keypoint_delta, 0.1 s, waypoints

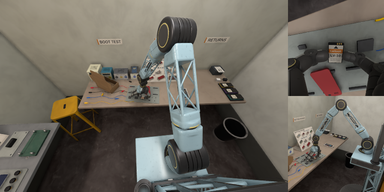R -13 820 622, -2 100 0, -95 -2 31, 26, tips 0 -27 158, 30 121 160, 0 23 160, -30 122 159. Camera 1639, 0 79 61, 100 0 0

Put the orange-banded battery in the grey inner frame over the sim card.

R499500499488500506516500498t500502499i500495504m500497499r500496503
